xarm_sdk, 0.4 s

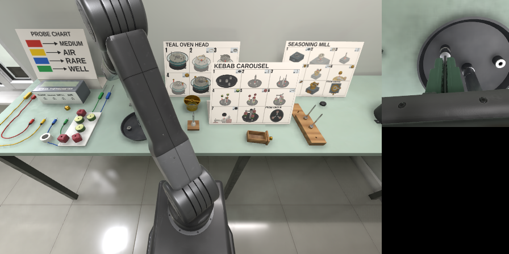R 517 250 939, 0 0 -100, -70 -71 0, 5. Base. Head 0 50. Camera -91 2 1506, 64 0 -77, 0 -100 0
arm.set_servo_cartesian([517.4, 249.9, 938.9, 179.8, 0.1, -44.5])
arm.set_gripper_position(36)
base.move(0.0, 0.0, 0.0)
head.move(-0.1, 50.0)

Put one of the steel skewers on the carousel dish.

arm.set_servo_cartesian([517.4, 250.0, 930.3, 179.8, -0.1, -44.5])
arm.set_gripper_position(3)
base.move(0.0, 0.1, 0.0)
